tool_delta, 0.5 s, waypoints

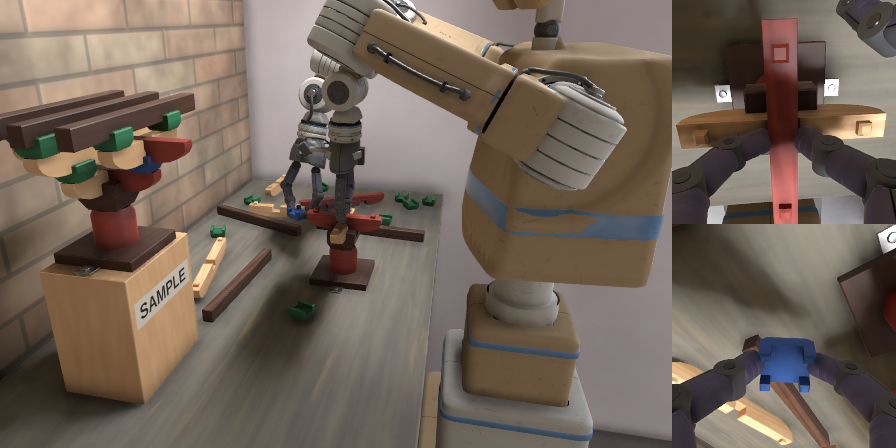R -76 380 1024, -18 97 -19, 71 0 -70, 26, tips 0 -21 145, 0 22 146. L 18 355 937, 1 100 6, 22 -6 97, 11, tips 0 14 145, 0 -14 145. Base. Camera 487, 0 37 93, 100 -1 0

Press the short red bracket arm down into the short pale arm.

R500500500500500500485t500526487i500459478 L501500500505501500489t500474486i500537477
